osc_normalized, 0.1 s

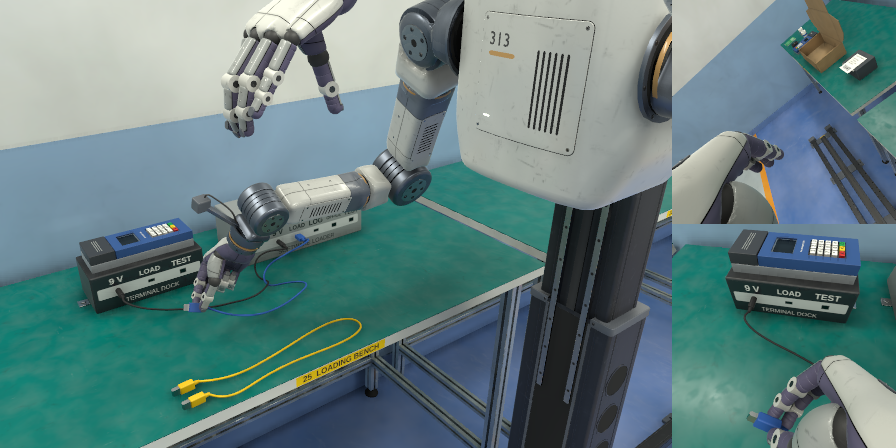R 432 -424 87, 54 20 -82, -11 -94 -31, 4, tips 15 37 124, 24 56 126, 6 55 125, -10 43 56, -22 42 51. L 449 -46 526, 0 0 -100, -100 0 0, 96, tips 15 12 123, 21 -106 124, 4 -106 125, -13 -107 122, -28 -104 102. Base. Camera 742 472 677, -51 -75 -43, -82 57 -1

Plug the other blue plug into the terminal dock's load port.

[0.004, -0.031, 0.007, 0.073, -0.038, -0.073, 1.00, 0.000, 0.000, 0.000, 0.000, 0.000, 0.000, 0.000, 0.000, 0.000, 0.000, 0.000, 0.000, 0.000, 0.000, 0.000, 0.000, 0.000, 0.000, 0.000, 0.000, 0.000, -1.00, 0.000, 0.000, 0.000, 0.000, 0.000, 0.000, 0.000, 0.000, 0.000, 0.000, 0.000, 0.000, 0.000, 0.000, 0.000, 0.000, 0.000, 0.000]
